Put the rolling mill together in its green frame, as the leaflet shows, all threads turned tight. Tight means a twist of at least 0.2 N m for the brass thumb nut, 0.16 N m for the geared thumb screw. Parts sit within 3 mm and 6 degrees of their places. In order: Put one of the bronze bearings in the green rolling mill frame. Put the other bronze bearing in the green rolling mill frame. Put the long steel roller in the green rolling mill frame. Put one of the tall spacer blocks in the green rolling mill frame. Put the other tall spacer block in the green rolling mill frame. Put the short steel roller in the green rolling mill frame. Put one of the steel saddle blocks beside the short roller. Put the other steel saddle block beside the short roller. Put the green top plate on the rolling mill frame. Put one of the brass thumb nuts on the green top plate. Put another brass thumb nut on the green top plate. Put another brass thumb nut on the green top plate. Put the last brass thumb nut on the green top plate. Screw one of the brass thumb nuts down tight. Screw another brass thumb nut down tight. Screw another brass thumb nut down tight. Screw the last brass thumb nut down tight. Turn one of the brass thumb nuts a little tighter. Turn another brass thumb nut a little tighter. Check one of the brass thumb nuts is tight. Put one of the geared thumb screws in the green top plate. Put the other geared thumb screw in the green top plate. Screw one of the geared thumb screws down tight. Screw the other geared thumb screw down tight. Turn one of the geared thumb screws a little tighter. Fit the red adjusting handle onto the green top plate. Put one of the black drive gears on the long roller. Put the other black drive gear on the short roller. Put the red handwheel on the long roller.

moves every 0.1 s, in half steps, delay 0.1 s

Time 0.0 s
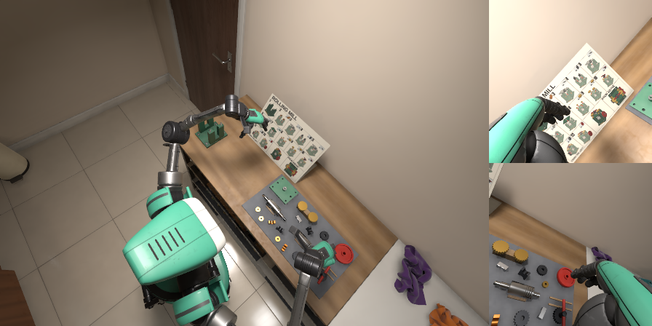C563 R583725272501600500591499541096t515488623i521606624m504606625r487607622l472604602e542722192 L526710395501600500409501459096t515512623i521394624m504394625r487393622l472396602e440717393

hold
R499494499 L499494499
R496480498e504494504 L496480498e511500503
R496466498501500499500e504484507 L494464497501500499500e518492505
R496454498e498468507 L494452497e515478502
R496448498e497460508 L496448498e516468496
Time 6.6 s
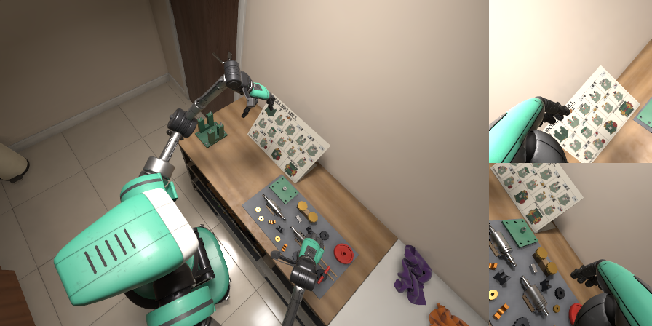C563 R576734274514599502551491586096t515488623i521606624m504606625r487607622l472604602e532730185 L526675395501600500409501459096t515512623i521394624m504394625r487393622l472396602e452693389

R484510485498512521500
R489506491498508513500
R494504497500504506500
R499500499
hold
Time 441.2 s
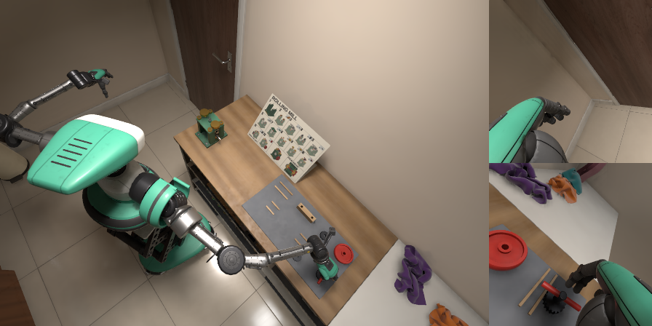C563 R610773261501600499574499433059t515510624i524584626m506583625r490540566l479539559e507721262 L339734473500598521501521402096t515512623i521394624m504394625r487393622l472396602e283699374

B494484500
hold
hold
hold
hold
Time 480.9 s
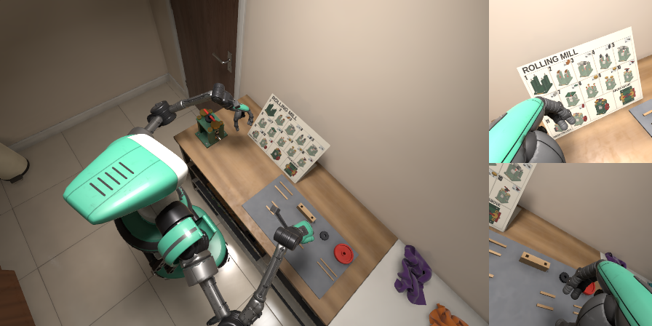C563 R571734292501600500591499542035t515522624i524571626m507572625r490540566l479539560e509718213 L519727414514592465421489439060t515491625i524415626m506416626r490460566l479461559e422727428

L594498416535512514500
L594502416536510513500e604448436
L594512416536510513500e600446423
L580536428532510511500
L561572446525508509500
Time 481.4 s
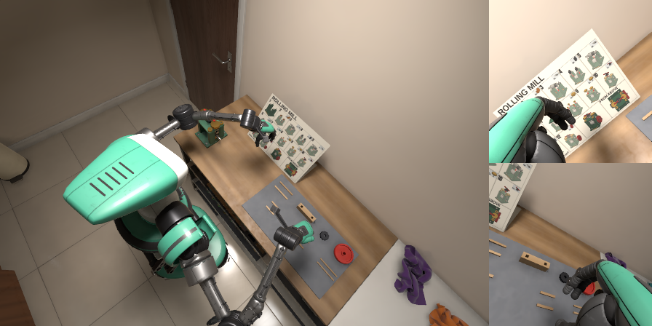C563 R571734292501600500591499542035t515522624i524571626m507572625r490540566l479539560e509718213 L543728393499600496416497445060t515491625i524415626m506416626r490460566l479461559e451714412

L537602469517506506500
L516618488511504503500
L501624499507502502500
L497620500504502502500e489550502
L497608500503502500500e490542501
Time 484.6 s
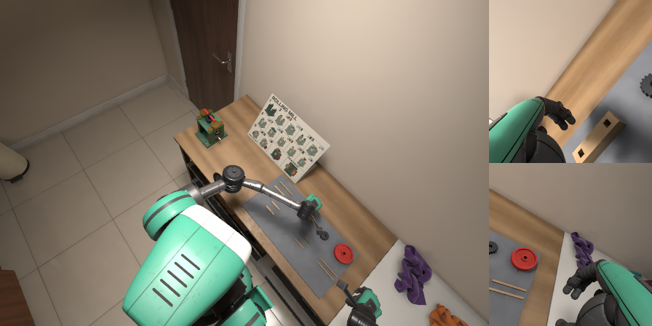C563 R621734233501600500590499543035t515522624i524571626m507572625r490540566l479539560e557718156 L602774327491599515414500450060t515491625i524415626m506416626r490460566l479461559e505730346

B500452500
B500455500
B500459501
B500463501
B500468500
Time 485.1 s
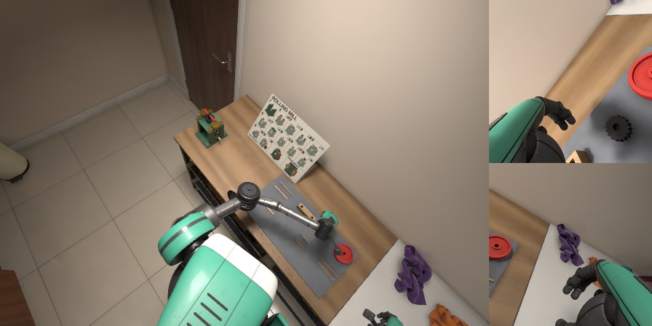C563 R637734215501600500590499543035t515522624i524571626m507572625r490540566l479539560e573718137 L618774309491599515414500449060t515491625i524415626m506416626r490460566l479461559e521730327

B500473500
B500479500
B500484500
B500490500
hold
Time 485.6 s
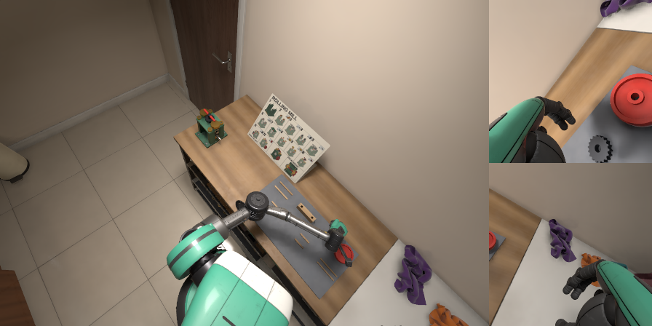C563 R644734206501600500590499543035t515522624i524571626m507572625r490540566l479539560e582718127 L626774299491599515414500449060t515491625i524415626m506416626r490460566l479461559e529730316

hold
hold
L496512504
L494526503
L494530503
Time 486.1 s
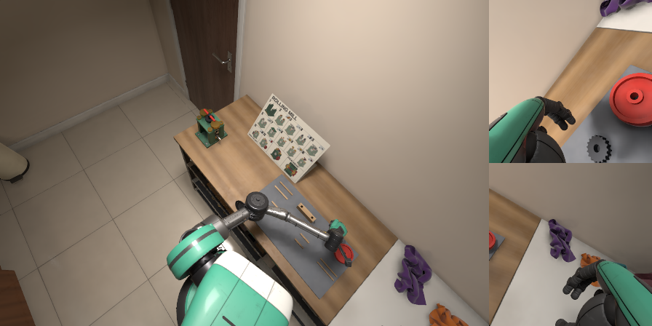C563 R644734206501600500590499543035t515522624i524571626m507572625r490540566l479539560e583718126 L625775300491599514414500449060t515491625i524415626m506416626r490460566l479461559e530730316

L496524504
L496514504
hold
hold
hold
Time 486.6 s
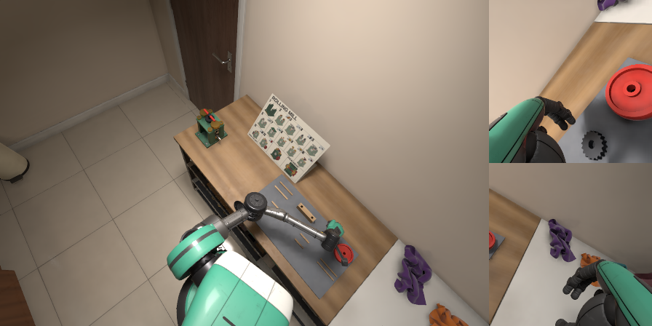C563 R644734206501600500590499543035t515522624i524571626m507572625r490540566l479539560e583718126 L624780301491599514414500449060t515491625i524415626m506416626r490460566l479461559e528733316

hold
hold
L501498499
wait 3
L500518500
L501536501
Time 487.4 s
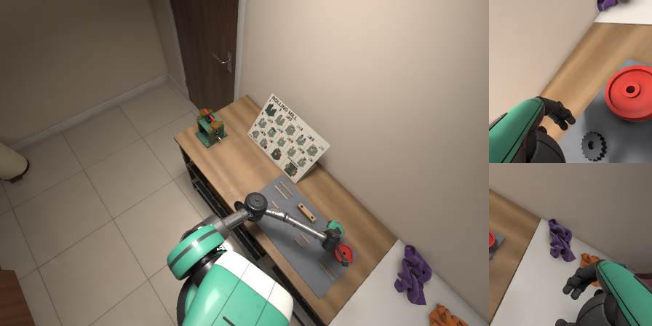C563 R644734206501600500590499543035t515522624i524571626m507572625r490540566l479539560e583718126 L625780300491599514414500449060t515491625i524415626m506416626r490460566l479461559e529733316

L501544501
L500542500
L499534499
L500526500
L500512500
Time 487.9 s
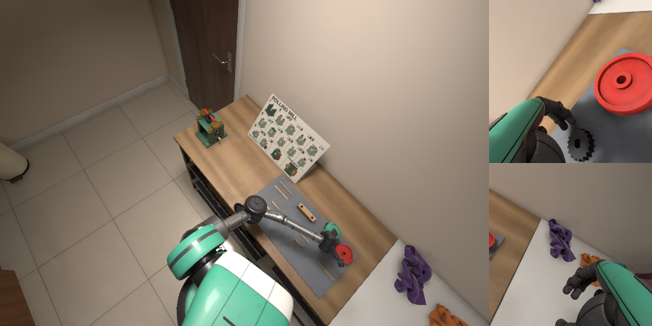C563 R645734206501600500590499543035t515522624i524571626m507572625r490540566l479539560e583718126 L625790300491599515414500449060t515491625i524415626m506416626r490460566l479461559e528737314

hold
hold
Lt500498500i500502500m500503500
Lt500496500i500504500m500505500
Lt500496500m500505500
Lt500496500i500504500m500506500
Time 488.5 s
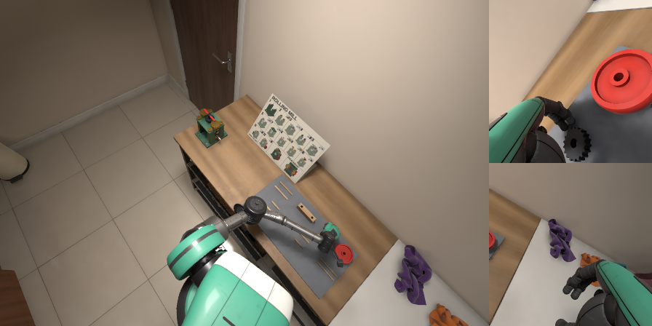C563 R644734206501600500590499543035t515522624i524571626m507572625r490540566l479539560e583718126 L625791300492599515414500449057t515489625i524416626m506419626r490460566l479461559e528738314

Lt500496500i500504500m500506500
Lt500496500i500504500m500506500
Lt500496500i500505500m500506500
Lt499496500i500505500m500506500
Lt499496500i500506500m500503500
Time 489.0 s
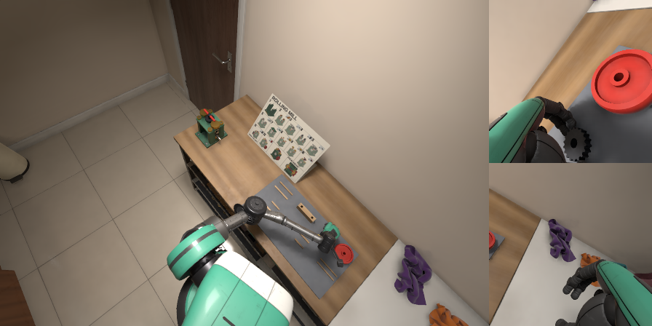C563 R644734206501600500590499543035t515522624i524571626m507572625r490540566l479539560e583718126 L625791300492599515414500449045t516483625i524420626m506427626r490460566l479461559e528738314

Lt500495499i500506499m500500499
Lt500500499i500507500
Lt500501500i500506500
Li500506500
Lt500497500i500504499m500502499
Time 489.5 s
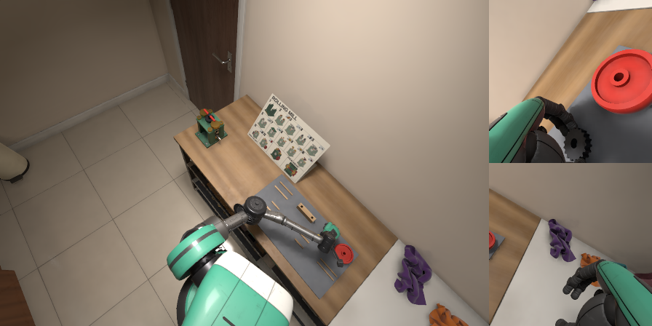C563 R644734206501600500590499543035t515522624i524571626m507572625r490540566l479539560e583718126 L625791301492599515414500449039t515482624i524427626m506428625r490460566l479461559e528738314

Lt501486498i499508498m500506498r500500498l500500499
Lt502478495i499511497m500510497r500500497l500500497
Lt502476494i498513497m500511497r500500497
Lt502476494i498514497m500512497r500500497l501499497
Lr500500497
Lr500500497l501499498
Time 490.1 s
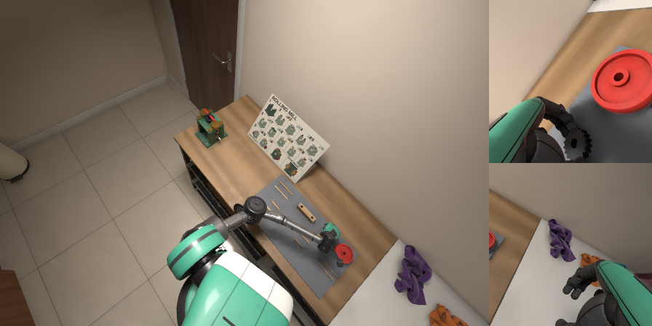C563 R644734206501600500590499543035t515522624i524571626m507572625r490540566l479539560e583718126 L625791300492599515414500449035t515479624i523428625m506430625r490460562l479460556e528738314

Lr500500497l500500498
L500496500
L500478500r500499497l500500498
L494458503499500499500e497480517
L470446517490498495500
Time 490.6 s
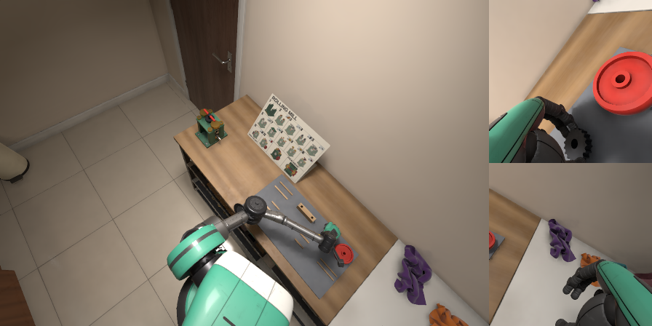C563 R645734206501600500590499543035t515522624i524571626m507572625r490540566l479539560e583718126 L625788300492599514414500449035t515480624i523429626m506431625r490459558l479460553e528737314

L441446536482494492500r499499499l500499499
L415454552472490488500
L400462560466490487500
L392466563464490487500i499513497m499511496r500499499l500499499e367508574
L392466563464490487500e358502561
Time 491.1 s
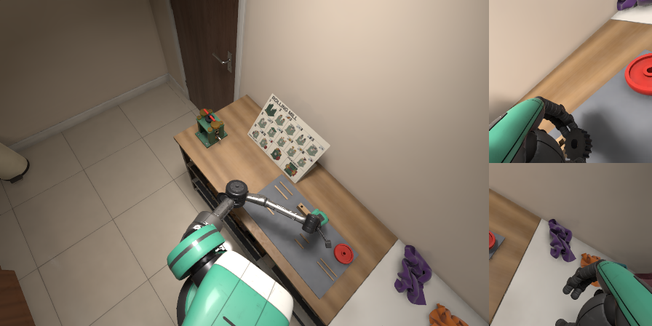C563 R644734206501600500590499543035t515522624i524571626m507572625r490540566l479539560e583718126 L606777311501600493417497444035t515480624i523429626m506431625r490458557l478459551e509737331

L392468563464490487500e354494546
L393468561464490487500e352484531
L390468561462490486500e349474517
L390468561462490486500e348462504
L392468563464490485500e355446490
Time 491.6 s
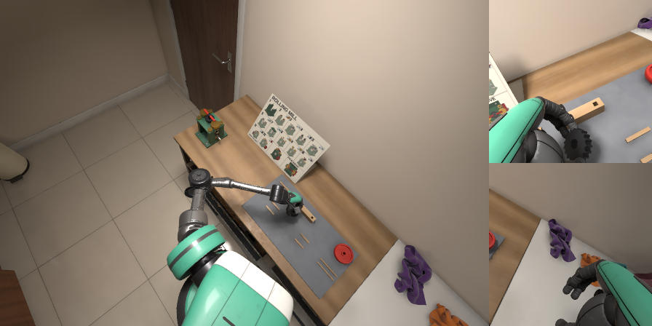C563 R644734206501600500590499543035t515522624i524571626m507572625r490540566l479539560e583718126 L578768326516591462421489439035t514480624i524429626m506431625r490458556l478458551e470735342

L393468561464490485500
L390470561464490485500
L390470561464490485500
L392470563464488485500
L394470563465488483500
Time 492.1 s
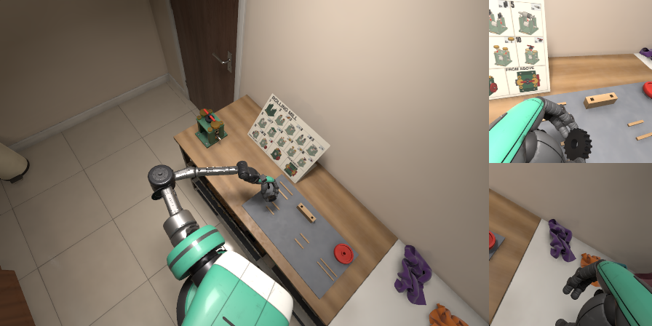C563 R644734206501600500590499543035t515522624i524571626m507572625r490540566l479539560e583718126 L550760340533571438425480437034t514479624i524429626m506431625r490458556l478458551e435716336

L394470565465488483500
L393470564467488482500e456458456
L394470563465488480500
L397472560467490482500e470506471
L405476553469490485500e474530478
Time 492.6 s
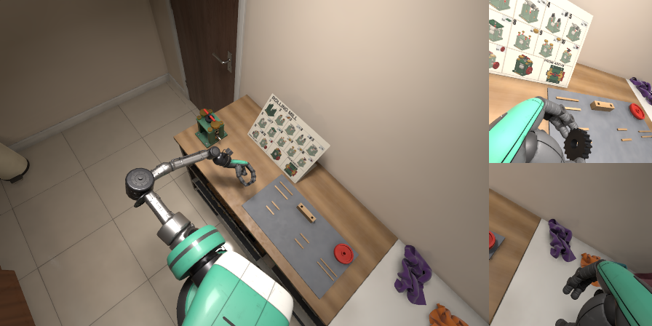C563 R644734206501600500590499543035t515522624i524571626m507572625r490540566l479539560e583718126 L523751356549543424428472437034t514479624i524429626m506431625r490458556l478458551e422700324

L415478546474492486500e478546482
L423482541475494488500e484548485
L431486537478494488500e489546491
L444486530479494489500e492536491
L468492516t504475494r500499500e497520497
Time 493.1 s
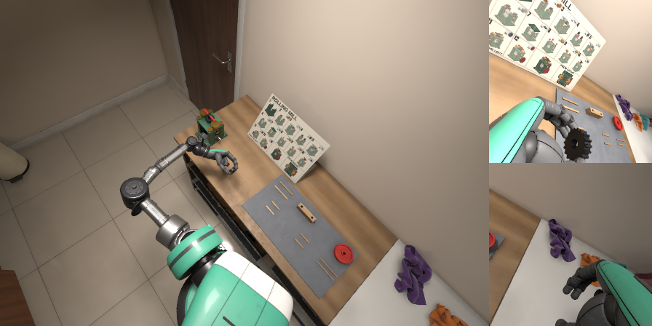C563 R644734206501600500590499543035t515522624i524571626m507572625r490540566l479539560e583718126 L502745367559519421428467439034t514479624i524429626m506431625r490458556l478458551e416710318

L488498505
hold
hold
L501500499
B500504500
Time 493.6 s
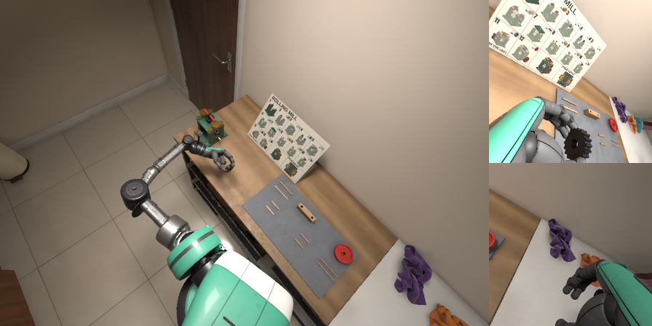C563 R644734206501600500590499543035t515522624i524571626m507572625r490540566l479539560e583718126 L500744368559516421428466439034t515479624i524429626m506431625r490457556l478458551e415712318

B500510500
B500516500
B500522500
B500529500
B500534500
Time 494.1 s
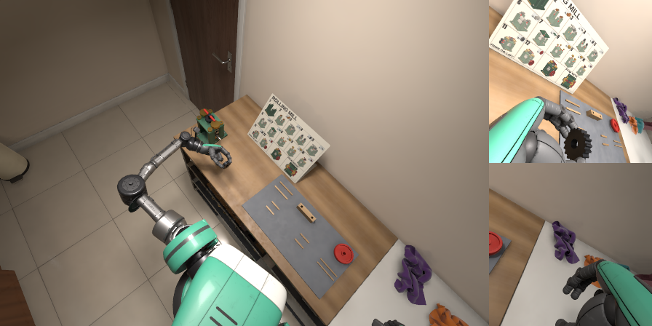C563 R640734211501600500590499543035t515522624i524571626m507572625r490540566l479539560e579718131 L495744374559516421428466439034t515479624i524429626m506431625r490457556l478458551e411712323

B500539500
B500543500
B500547500
B499551500
B499554500
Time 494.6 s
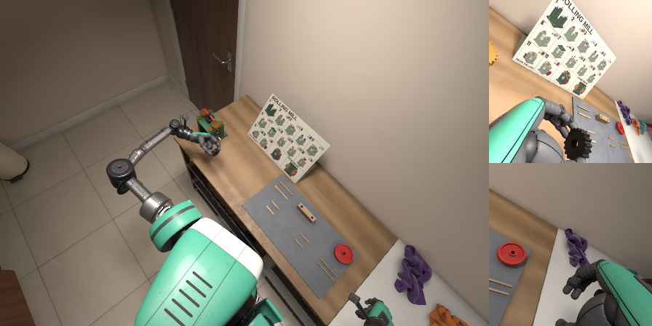C563 R627734226501600500590499543035t515522624i524571626m507572625r490540566l479539560e565718147 L482744389559516421428466439034t515479624i524429626m506431625r490457556l478458551e397712339

B500556500
B500558500
B500559500
B500558500
B500557500
